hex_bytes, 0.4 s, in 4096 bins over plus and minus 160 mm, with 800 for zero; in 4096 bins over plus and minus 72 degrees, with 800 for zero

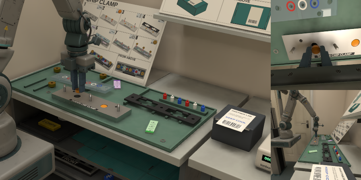R -168 560 1228, 1 100 0, 82 -1 -57, 21. Camera 620, 2 42 91, 100 -4 0

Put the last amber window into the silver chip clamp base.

7DA7D9883800800800DBF
